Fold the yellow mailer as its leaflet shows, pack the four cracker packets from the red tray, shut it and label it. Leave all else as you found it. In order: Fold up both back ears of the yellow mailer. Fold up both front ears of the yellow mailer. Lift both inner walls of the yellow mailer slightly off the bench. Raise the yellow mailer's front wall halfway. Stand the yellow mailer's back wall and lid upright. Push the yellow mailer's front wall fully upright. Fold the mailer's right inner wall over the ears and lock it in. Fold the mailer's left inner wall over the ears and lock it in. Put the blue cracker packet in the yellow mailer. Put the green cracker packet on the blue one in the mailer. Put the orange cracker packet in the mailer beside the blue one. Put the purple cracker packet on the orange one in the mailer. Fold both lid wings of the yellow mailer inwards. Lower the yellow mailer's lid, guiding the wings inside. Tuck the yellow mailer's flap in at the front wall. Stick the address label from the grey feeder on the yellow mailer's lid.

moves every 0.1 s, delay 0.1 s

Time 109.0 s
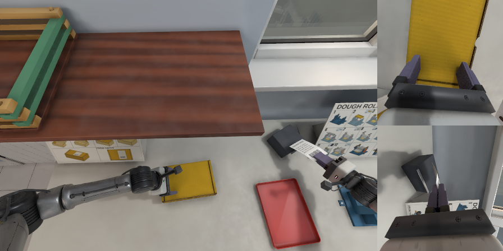C563 R632670306456537582482407533000e648605201 L487691283549587511516503401080e390627252 E500563

R444499485500506501500
R436499486500505501500
R431499487501505500500
R427500488501505500500
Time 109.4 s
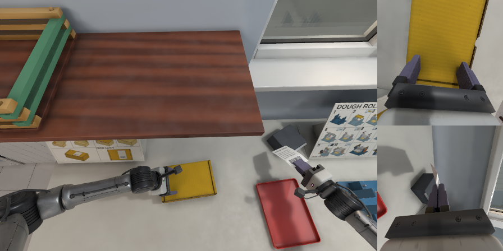C563 R607669299464537586486407534000e642614189 L487691283549587511516503401080e390627252 E500563

R424500489501505500500
R424499489501505500500
R425499489500505501500
R430500490500505501500
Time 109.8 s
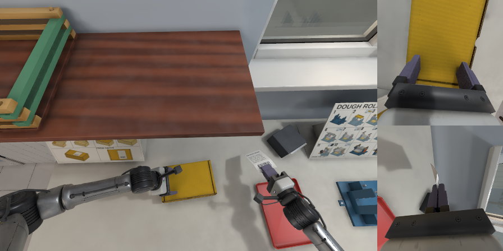C563 R578669294470536589488407534000e622634181 L487691283549587511516503401080e390627252 E500563

R434500490501505500500e429535485
R440500489500505500500e429527483
R447500488500504500500
R453502489501503500500
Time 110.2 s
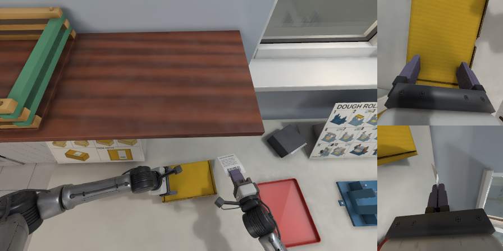C563 R544669289478535591492406534000e592649174 L487691283549586511516503401080e391628252 E500563

R455504489500503501500
R457505489500503501500
R459506490500503500500
R460506490500502500500
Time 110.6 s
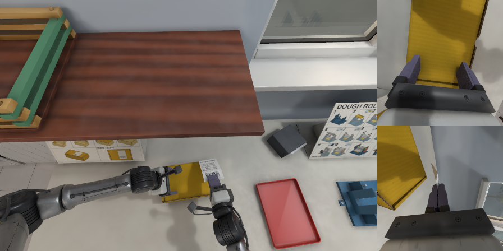C563 R524670284483534592494406534000e566652168 L487691283549586511516503401080e391627252 E500563

R463506491500502500500
R478504494e471492493
Re492498498
hold
